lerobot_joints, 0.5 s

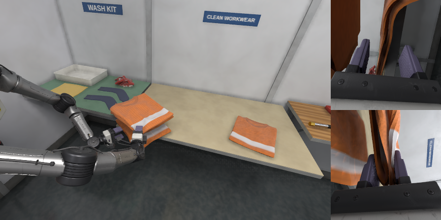R joints 71 15 -120 53 60 49 -63, 662 -4 921, 39 92 5, -2 -5 100, 27. L joints 41 22 -93 77 -48 -82 28, 568 136 809, 97 23 0, 0 0 -100, 55. Torso joints 395. Base. Camera 486 -695 1555, 36 74 -57, 91 -41 5
{"right_j1.pos": 70.6, "right_j2.pos": 15.1, "right_j3.pos": -120.4, "right_j4.pos": 52.9, "right_j5.pos": 59.9, "right_j6.pos": 48.7, "right_j7.pos": -63.1, "right_grip.pos": 29, "left_j1.pos": 41.0, "left_j2.pos": 21.8, "left_j3.pos": -93.4, "left_j4.pos": 76.9, "left_j5.pos": -47.9, "left_j6.pos": -82.3, "left_j7.pos": 28.3, "left_grip.pos": 58, "t1.pos": 394.9, "forward.pos": 0.0, "left.pos": 0.0, "turn_left.pos": 0.0}

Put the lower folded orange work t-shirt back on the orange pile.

{"right_j1.pos": 70.2, "right_j2.pos": 15.0, "right_j3.pos": -120.0, "right_j4.pos": 52.4, "right_j5.pos": 59.9, "right_j6.pos": 49.6, "right_j7.pos": -63.2, "right_grip.pos": 0, "left_j1.pos": 42.6, "left_j2.pos": 20.6, "left_j3.pos": -92.3, "left_j4.pos": 71.5, "left_j5.pos": -47.4, "left_j6.pos": -77.5, "left_j7.pos": 30.2, "left_grip.pos": 58, "t1.pos": 395.0, "forward.pos": 0.0, "left.pos": 0.0, "turn_left.pos": 0.0}
